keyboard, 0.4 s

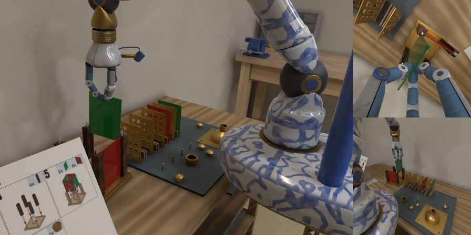R -177 291 807, -3 100 4, -37 3 -93, 0, tips 0 -8 147, 5 5 146, -5 5 146. Base. Camera 542, 2 39 92, 100 -6 0

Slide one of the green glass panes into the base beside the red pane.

> a5 f54 w2 k1 l2 z26
